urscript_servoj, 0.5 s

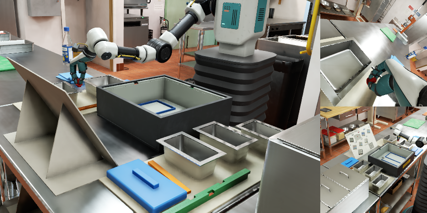R joints 44 12 58 -27 -92 74, 569 -443 989, 0 0 -100, 9 -100 0, 7, tips 16 35 124, 24 56 126, 6 58 125, -10 41 57, -22 42 52. Torso joints 440. Base. Camera 1400 684 1395, -73 -58 -35, -64 77 4
servoj([0.7607, 0.2084, 1.0073, -0.4797, -1.6090, 1.2863])
rq_move(237)
set_thumb([0.016, 0.035, 0.124])
set_index([0.024, 0.056, 0.126])
set_middle([0.006, 0.058, 0.125])
set_ring([-0.010, 0.041, 0.057])
set_little([-0.022, 0.042, 0.052])
set_torso([0.440])
set_base([0.000, 0.000, 0.0000])

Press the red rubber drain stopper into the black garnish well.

servoj([0.8714, 0.2243, 1.1142, -0.4927, -1.7867, 1.1588])
rq_move(255)
set_thumb([0.017, 0.050, 0.119])
set_index([0.022, 0.048, 0.122])
set_middle([0.006, 0.049, 0.121])
set_ring([-0.010, 0.043, 0.056])
set_little([-0.022, 0.042, 0.051])
set_base([0.000, 0.000, 0.0006])
